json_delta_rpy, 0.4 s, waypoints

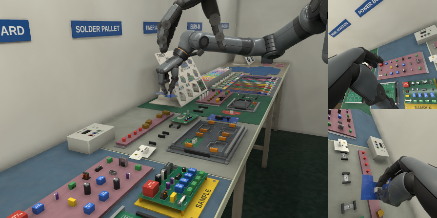R 593 -339 155, 2 0 -100, 92 39 2, 0, tips 16 37 123, 24 57 124, 6 45 63, -14 42 56. L 533 142 363, 0 0 -100, -100 0 0, 96, tips 17 13 122, 29 -106 123, 6 -107 125, -18 -107 121. Base. Camera 577 711 401, 3 -95 -30, -100 -3 -1

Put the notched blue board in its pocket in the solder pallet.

{"right": {"position": {"x": -51.4, "y": 15.4, "z": -10.0}, "rotation": {"roll": 0.5, "pitch": 0.0, "yaw": 35.9}, "thumb": {"thumb_x": 2.5, "thumb_y": 10.0, "thumb_z": -3.0}, "index": {"index_x": -1.0, "index_y": -9.5, "index_z": -3.7}, "middle": {"middle_x": 0.0, "middle_y": 0.0, "middle_z": 0.8}, "ring": {"ring_x": 0.0, "ring_y": 0.1, "ring_z": 0.8}}, "left": {"position": {"x": 0.3, "y": 0.2, "z": 0.0}}}
